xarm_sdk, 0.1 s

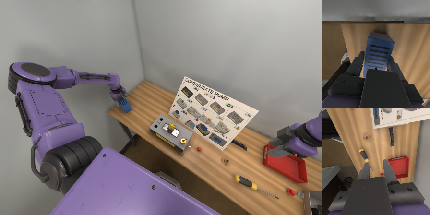R 431 -307 250, 1 0 -100, 99 -17 1, 38. L 447 530 67, 0 1 -100, 95 -30 0, 63. Base. Camera 117 33 689, 54 27 -80, 45 -89 0
right.set_servo_cartesian([430.8, -306.8, 250.5, 179.6, -0.2, 80.2])
right.set_gripper_position(344)
left.set_servo_cartesian([447.1, 529.6, 66.5, -179.8, -0.3, 72.3])
left.set_gripper_position(574)
base.move(0.0, 0.0, 0.0)

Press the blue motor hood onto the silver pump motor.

right.set_servo_cartesian([430.5, -306.7, 250.7, 179.5, -0.2, 80.2])
left.set_servo_cartesian([447.0, 529.6, 66.3, -179.8, -0.3, 72.3])
left.set_gripper_position(137)
base.move(-0.1, 0.0, 0.0)
